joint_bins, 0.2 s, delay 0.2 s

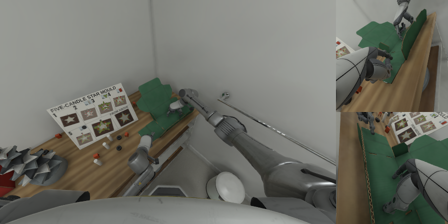R joints 47 14 -39 57 73 -70 -66, 671 -29 17, 1 1 -100, -7 100 1, 54, tips 11 2 133, 16 97 135, 7 47 78, -11 44 69. L joints -16 14 -41 113 -38 -51 51, 434 126 18, 30 -1 -95, -95 2 -31, 0, tips 27 -85 102, 31 -119 131, 6 -43 71, -11 -41 64. Torso joints 878. Base. Head 2 51. Camera 124 2 731, 63 2 -77, 3 -100 0

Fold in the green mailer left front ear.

128 128 128 127 128 128 127 125 128 128 128 128 128 128 128 128 128 128 128 128 138 124 111 111 108 114 155 0 128 128 128 128 128 128 128 128 128 128 128 128 129 128 128 128 128 128
